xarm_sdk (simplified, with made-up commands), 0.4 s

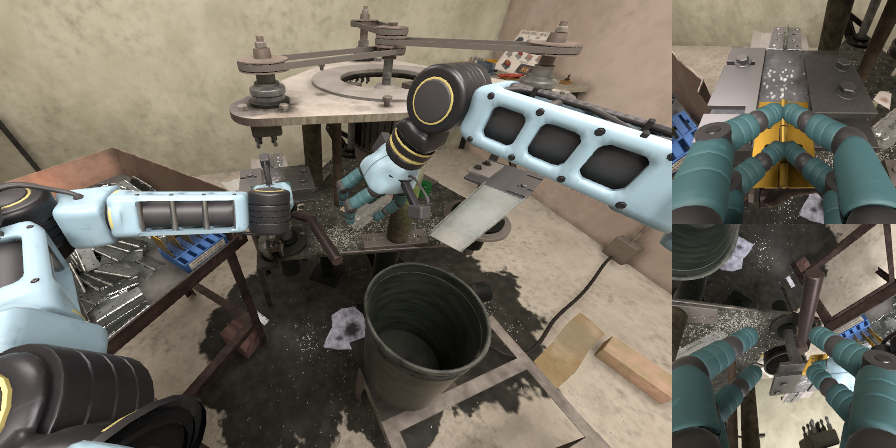R 473 179 297, 9 44 -89, -78 58 21, 39, tips 19 -28 131, 19 28 131, -19 28 131, -19 -28 131. L 518 426 220, 67 59 -44, 66 -75 1, 0, tips 18 5 131, 19 -8 131, -19 -5 130, -19 5 130. Base. Head 29 40. Camera 128 43 572, 67 36 -65, 48 -88 0
right.set_servo_cartesian([472.6, 178.6, 297.1, 166.8, 23.7, -132.1])
right.set_gripper_position(300)
right.move_thumb(18.6, -28.0, 131.1)
right.move_index(18.6, 27.7, 131.1)
right.move_middle(-18.6, 27.7, 131.1)
right.move_ring(-18.6, -27.7, 131.1)
left.set_servo_cartesian([517.7, 426.5, 220.5, 179.2, -64.0, 42.2])
left.set_gripper_position(0)
left.move_thumb(18.4, 5.5, 130.9)
left.move_index(18.6, -7.7, 130.8)
left.move_middle(-18.6, -5.4, 130.3)
left.move_ring(-18.6, 5.3, 130.5)
base.move(0.0, 0.0, 0.0)
head.move(28.6, 40.2)

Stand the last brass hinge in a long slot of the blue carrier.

right.set_servo_cartesian([472.5, 178.3, 297.3, 166.8, 23.7, -132.1])
right.set_gripper_position(303)
right.move_thumb(18.6, -27.9, 131.2)
right.move_index(18.6, 28.2, 131.3)
right.move_middle(-18.6, 28.2, 131.3)
right.move_ring(-18.6, -28.2, 131.3)
left.set_servo_cartesian([495.0, 408.3, 229.1, 179.5, -65.6, 42.0])
left.set_gripper_position(114)
left.move_thumb(18.4, 15.8, 131.0)
left.move_index(18.6, -15.9, 130.7)
left.move_middle(-18.6, -15.6, 130.4)
left.move_ring(-18.6, 15.7, 130.6)
